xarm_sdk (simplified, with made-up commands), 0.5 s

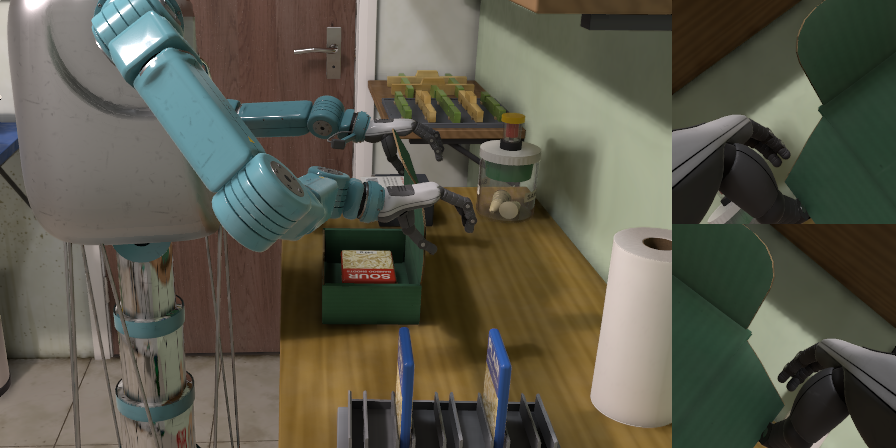R 489 -202 195, 63 2 -78, 77 -14 62, 54, tips 14 13 124, 21 82 125, 4 81 125. L 560 167 196, 57 -25 -78, -78 14 -61, 54, tips 15 -12 125, 21 -81 125, 4 -81 125. Base. Camera 62 -1384 702, 19 91 -37, 98 -20 1
right.set_servo_cartesian([489.0, -202.4, 195.3, 141.6, -6.1, 84.3])
right.set_gripper_position(474)
right.move_thumb(14.3, 12.7, 123.9)
right.move_index(21.4, 81.5, 125.1)
right.move_middle(3.7, 81.0, 124.8)
left.set_servo_cartesian([559.7, 166.5, 195.6, -141.8, -6.3, -105.5])
left.set_gripper_position(480)
left.move_thumb(14.6, -11.8, 124.5)
left.move_index(21.1, -81.0, 125.5)
left.move_middle(4.2, -81.1, 125.2)
base.move(0.0, 0.0, 0.0)

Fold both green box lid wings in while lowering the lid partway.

right.set_servo_cartesian([472.0, -186.9, 192.6, 141.5, -6.2, 84.4])
right.set_gripper_position(481)
right.move_thumb(16.8, 12.0, 124.6)
right.move_index(21.4, 81.3, 125.1)
right.move_middle(3.7, 81.1, 124.8)
left.set_servo_cartesian([537.7, 158.9, 192.7, -141.8, -6.4, -105.5])
left.set_gripper_position(479)
left.move_thumb(16.8, -12.4, 124.2)
left.move_index(21.1, -80.8, 125.5)
base.move(-0.1, 0.0, 0.0)
